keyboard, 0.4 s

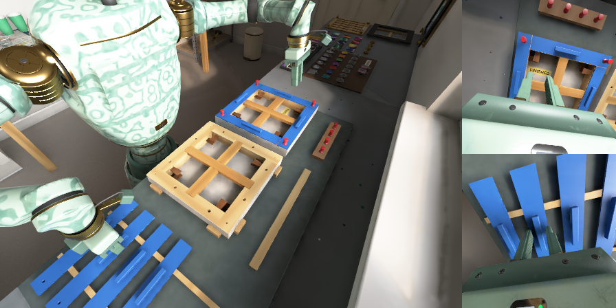R -279 521 160, 0 100 0, 82 0 -58, 27. L 246 398 702, 18 98 -12, -57 0 -82, 26. Base. Camera 562, 1 76 65, 100 -1 0

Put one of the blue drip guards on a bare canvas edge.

R> f1 x27
